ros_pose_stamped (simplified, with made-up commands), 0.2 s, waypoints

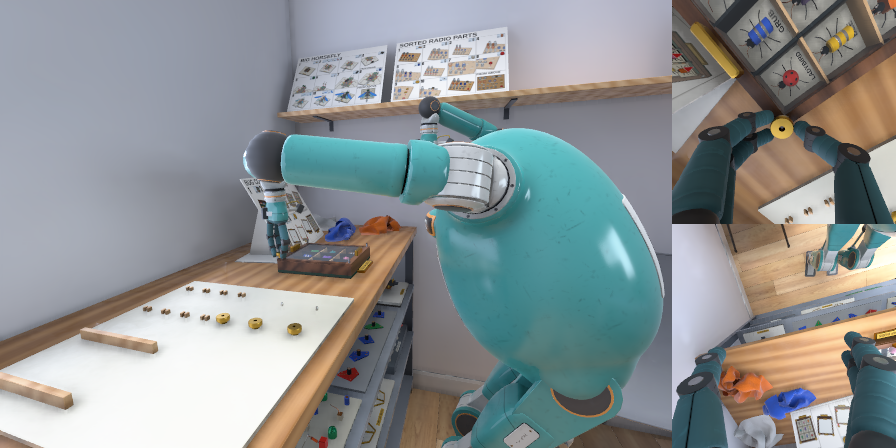R 291 -359 245, 0 0 -100, 0 100 0, 126, tips 0 -75 146, 12 74 147, -12 74 147. L 572 121 60, -1 -4 -100, -88 48 -1, 21, tips 0 19 146, 12 -19 147, -12 -18 147. Base. Camera -43 822 299, 51 -84 -17, -86 -52 -3
right_pose: {position: {x: 0.2909, y: -0.3585, z: 0.2450}, orientation: {x: -0.001, y: -1.000, z: -0.001, w: 0.000}}
right_gripper: {position: 0.1261}
right_thumb: {thumb_x: 0.0000, thumb_y: -0.0749, thumb_z: 0.1456}
right_index: {index_x: 0.0115, index_y: 0.0736, index_z: 0.1467}
right_middle: {middle_x: -0.0115, middle_y: 0.0736, middle_z: 0.1467}
left_pose: {position: {x: 0.5717, y: 0.1210, z: 0.0597}, orientation: {x: 0.508, y: -0.861, z: 0.015, w: 0.012}}
left_gripper: {position: 0.0212}
left_thumb: {thumb_x: 0.0000, thumb_y: 0.0195, thumb_z: 0.1456}
left_index: {index_x: 0.0115, index_y: -0.0193, index_z: 0.1466}
left_middle: {middle_x: -0.0115, middle_y: -0.0184, middle_z: 0.1466}
base: {forward: 0.0000, left: 0.0000, turn_left: 0.000}

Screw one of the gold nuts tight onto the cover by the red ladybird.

right_pose: {position: {x: 0.2911, y: -0.3583, z: 0.2454}, orientation: {x: -0.001, y: -1.000, z: -0.001, w: 0.000}}
left_pose: {position: {x: 0.5718, y: 0.1209, z: 0.0605}, orientation: {x: 0.663, y: -0.748, z: 0.016, w: 0.013}}
left_gripper: {position: 0.0286}
left_thumb: {thumb_x: 0.0000, thumb_y: 0.0227, thumb_z: 0.1456}
left_index: {index_x: 0.0115, index_y: -0.0233, index_z: 0.1466}
left_middle: {middle_x: -0.0115, middle_y: -0.0217, middle_z: 0.1466}
base: {forward: -0.0001, left: 0.0000, turn_left: 0.000}
